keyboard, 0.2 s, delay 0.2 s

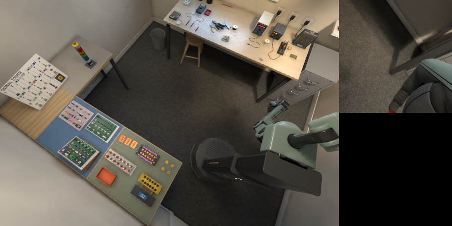R 1066 1467 556, 7 95 -31, 34 27 90, 0, tips 21 41 149, 22 68 151, 8 53 81, -14 50 71. Base. Camera 2076, 0 94 34, 100 0 0

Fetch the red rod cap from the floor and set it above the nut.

> d1 r38 w29 k3 q2 l5 x1
